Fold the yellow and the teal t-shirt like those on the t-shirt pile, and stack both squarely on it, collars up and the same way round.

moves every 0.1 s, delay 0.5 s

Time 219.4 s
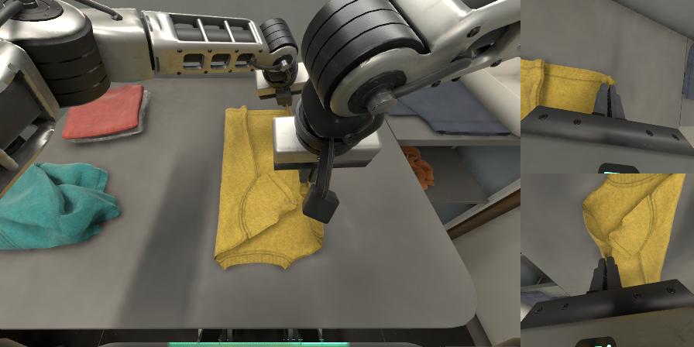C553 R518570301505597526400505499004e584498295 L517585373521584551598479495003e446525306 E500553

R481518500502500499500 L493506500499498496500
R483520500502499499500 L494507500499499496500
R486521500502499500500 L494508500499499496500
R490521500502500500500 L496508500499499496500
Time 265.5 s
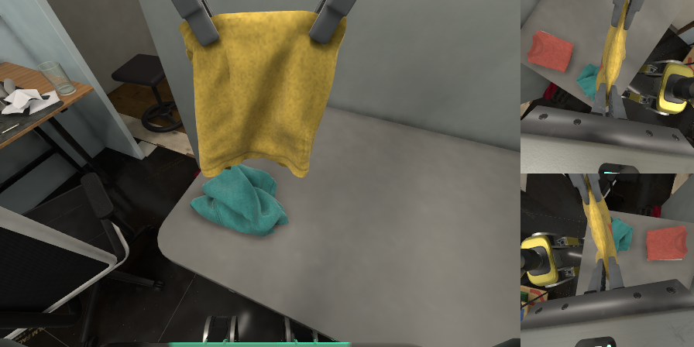C553 R515523312460592499499501600008e600493283 L488523312540591500501499400007e404502288 E500553

hold
hold
hold
hold
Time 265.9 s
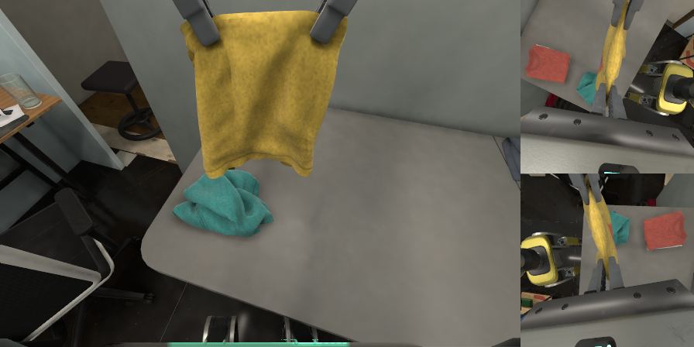C553 R516523312460592499499501600008e600493283 L488523312540592500501499400007e404502288 E500553

hold
hold
hold
hold
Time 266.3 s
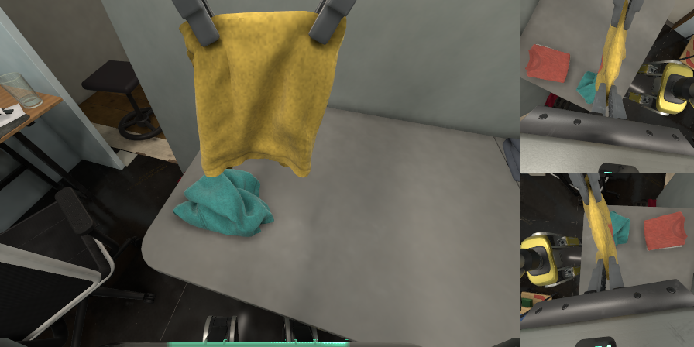C553 R515523312460592499499501600008e600493283 L488523312540592500501499400007e404502288 E500553

hold
hold
hold
hold
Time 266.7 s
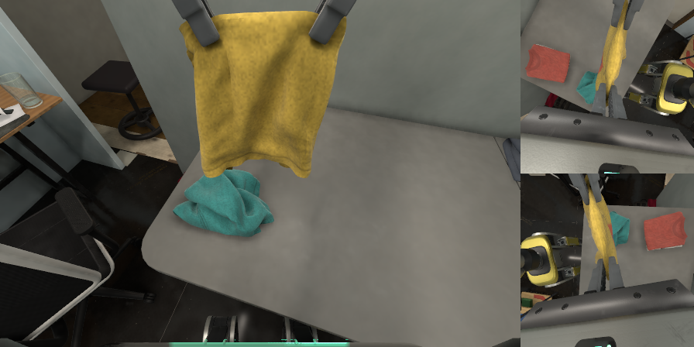C553 R515523312460592499499501600008e600493283 L488523312540592500501499400007e404502288 E500553

hold
hold
hold
R499502506501500500500 L499501506501500500500
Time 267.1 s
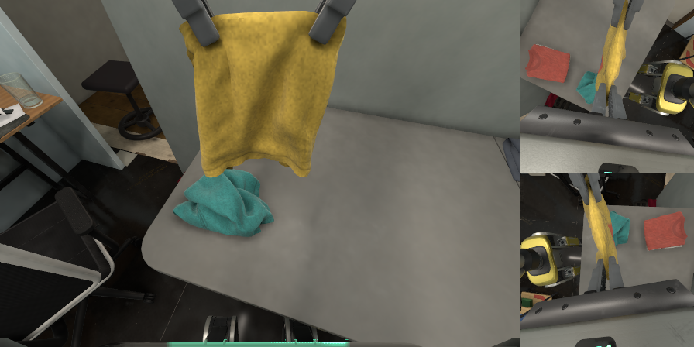C553 R515523312460592499499501600008e600493283 L488523312540592500501499400007e404502288 E500553

R499503513502500500500 L499503513502500500500
R499505520504500500500 L498505520503501500500
R498506525505501500500 L498506526505501500500
R498508529505501500500 L498508529506500500500
R498509531506500500500 L498509531506500500500
R498509532507500500500 L497509533506500500500
R498509532507501500500 L497509533506500500500
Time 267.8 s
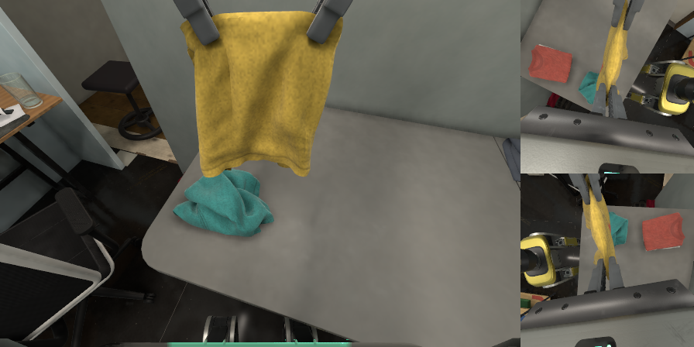C553 R515524316460592501499499600008e598494285 L488524316540592501501501400007e405503289 E500553

R498510532506501500500e492503507 L498509532507501500500
R498510532506501500500e491503507 L498510532507501500500
R498510532507501500500e491505508 L498510533507500499500
R498510532507500500500e492506508 L498510533507500499500
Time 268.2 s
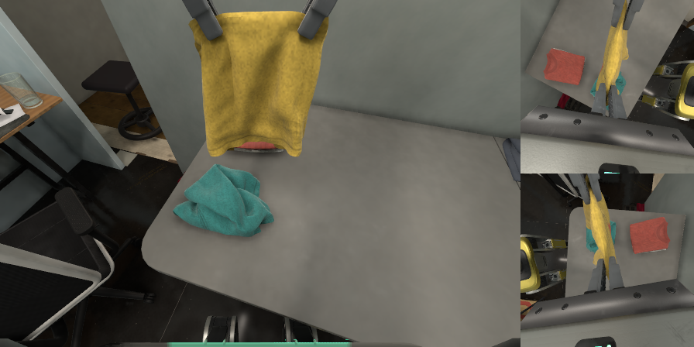C553 R514527327460591507499492600008e596495287 L487527327540591508500509400007e406505291 E500553

R498511532507500500500 L498510532507500500500
R499511531507501500500 L498511531507501500500
R499511531507501501500 L498512531507501500500
R499511531507500501500 L499511532508500500500
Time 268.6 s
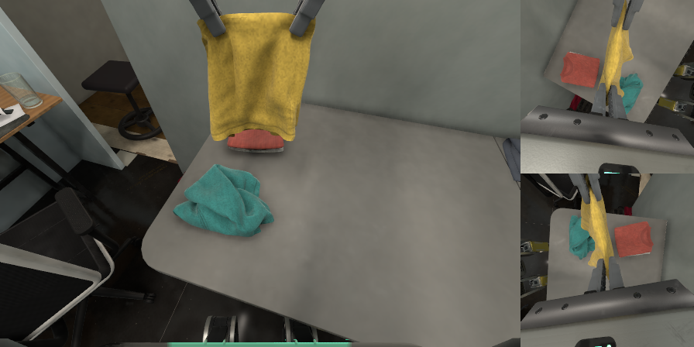C553 R513532343460590517500481598008e591498292 L485532343540590517499519402007e409508294 E500553

R499512531507500500500 L499511532508500500500
R499512531508501500500 L499512531507500500500
R499513531508501500500 L499513531507500500500
R500513531508501500500 L500513531508500500500
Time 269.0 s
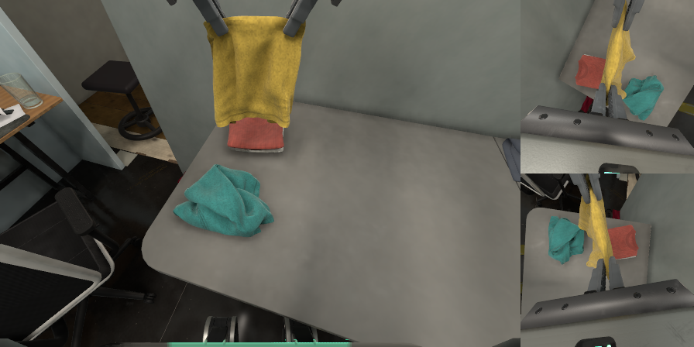C553 R512537357460588527501471596008e587501296 L484537357541588526499529404007e412512297 E500553

R500513531508501500500 L500513531509500499500
R500514531509500500500 L500513530509500499500
R500515530509500500500 L499514530509500500500
R501515530509500500500 L500514530509500500500
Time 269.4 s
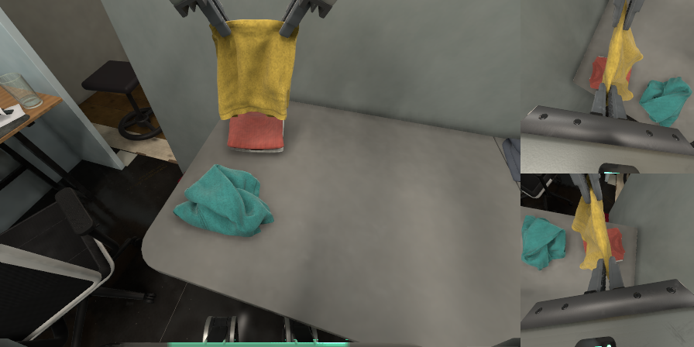C553 R512542371460584536501461592008e582506300 L484543371541584535498539408007e417515300 E500553

R501515530510500500500 L500515530510500500500
R500515529510500500500 L501515530510500500500
R501516528510500499500 L501517529510500500500
R501516528509501500500 L501516528510500499500
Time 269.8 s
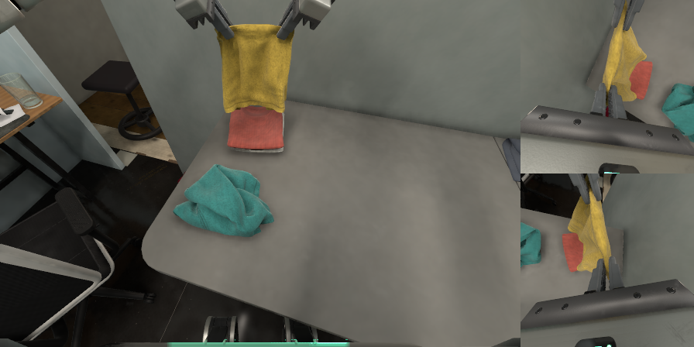C553 R511549385460579546501450587008e577512303 L484548385542579545499550413007e422520302 E500553

R501515526509501500500 L501515526509500499500
R501514523508500500500 L501514523508499500500
R501511518506500500500 L501512518507499500500
R501509513505500500500 L500508513505500500500
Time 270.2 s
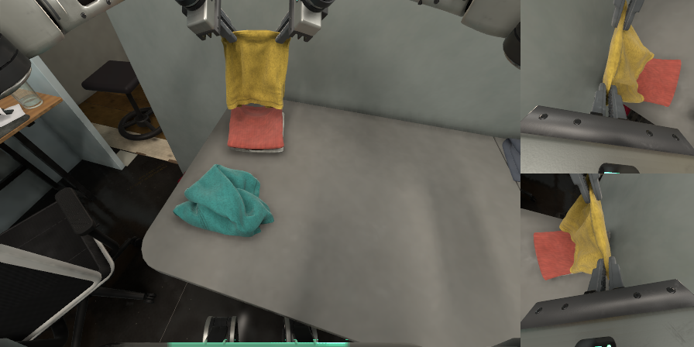C553 R511555398460572557501438579008e571519306 L484555398542572555498561421007e429525304 E500553

R501504507 L499504507
hold
hold
R500500500
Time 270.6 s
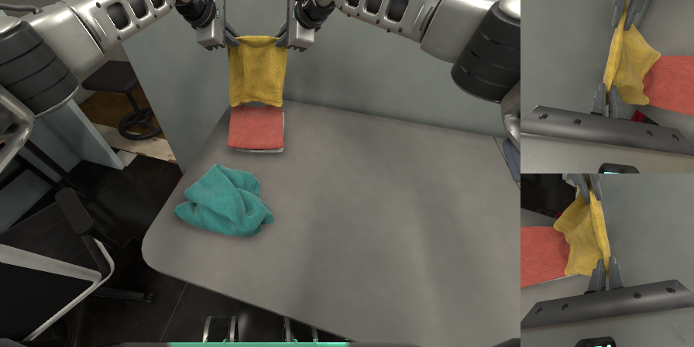C553 R512562408460565565501430571008e563526307 L484562409542565564499571429007e437531306 E500553

L500500500
hold
hold
hold
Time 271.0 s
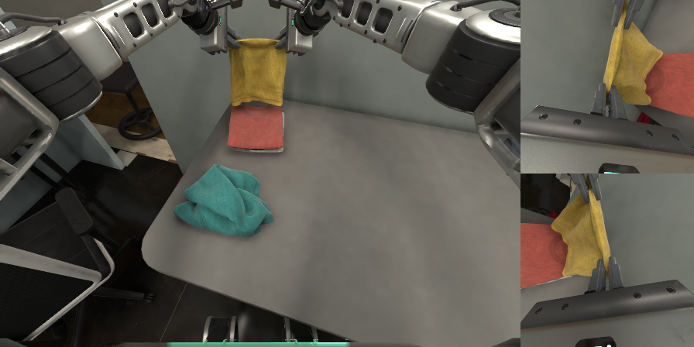C553 R512564411460562567501427568008e561528307 L484564411542563566499573431007e440531306 E500553

hold
hold
L500500500501500500500
hold
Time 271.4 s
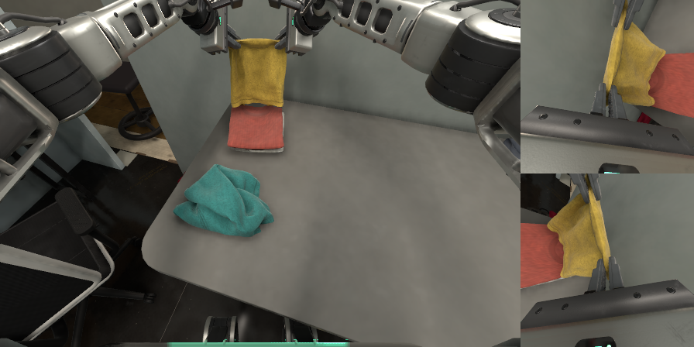C553 R512564411460563567501427569008e561528307 L484564411542563566499573432007e440531306 E500553

hold
hold
hold
hold
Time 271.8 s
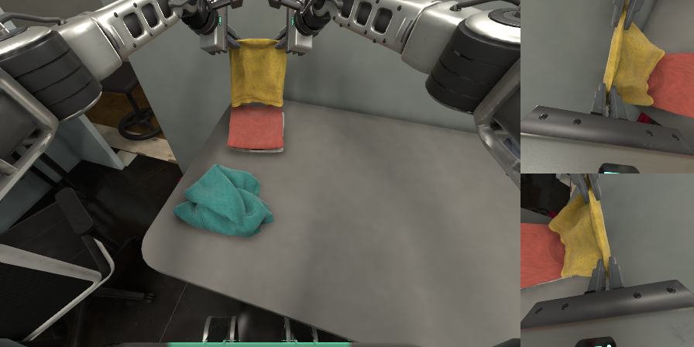C553 R512564411460563567501427569008e561528307 L484564411542563566499573432007e439531306 E500553

hold
hold
hold
R500500502503500500500 L500500502502500500500
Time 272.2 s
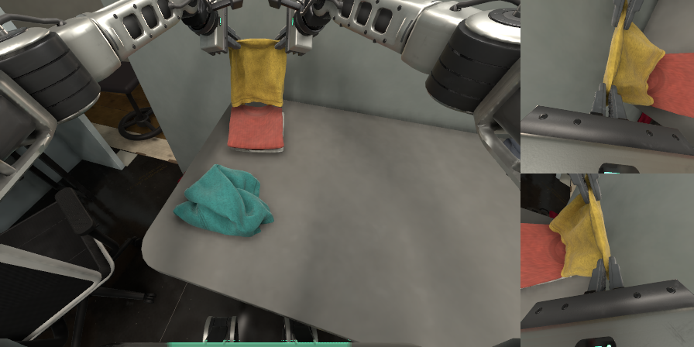C553 R512564411460563567501427569008e561528307 L484564411542562566499573432007e439532306 E500553

R500501504505500500500 L500500504504500500500
R500503505506500500500 L500502506507500500500
R500502507508500499500 L500502507509500500500
R500502508510500499500 L500503508510500499500
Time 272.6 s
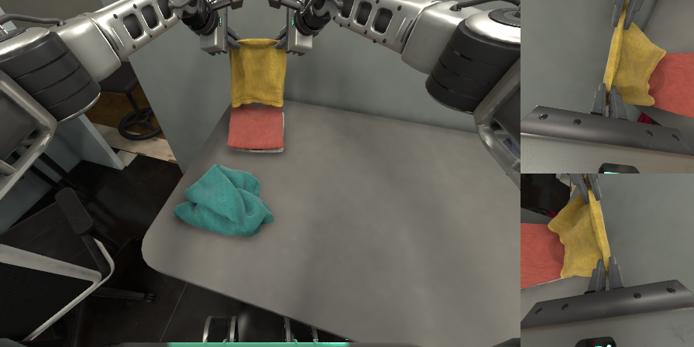C553 R512564411460563567501427569008e561528307 L484564411542562566499573432007e439532306 E500553

R500503509511500500500 L501503509510500499500
R500504509511500500500 L500503509511499500500
R499503509511500500500 L500503509511499500500
R499502508510501500500 L500502509510500499500
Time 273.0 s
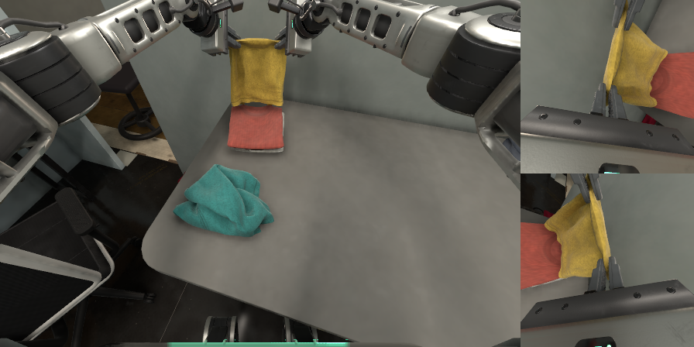C553 R512565413460557572501422563008e562529307 L484565413542557571499578438007e438534306 E500553

R500503508509501500500 L501503508509500499500
R501501507507500500500 L501502506508500500500
R500501504505500500500 L500501504506500500500
R500501502503500500500 L500500502
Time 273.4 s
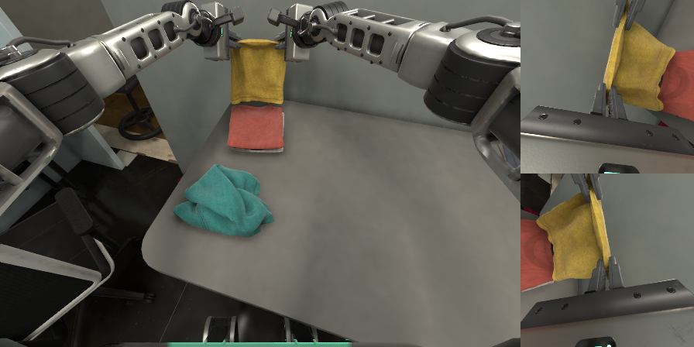C553 R512566416460547579500414551008e562532307 L484566416542547578499586449007e438537305 E500553

hold
hold
hold
hold
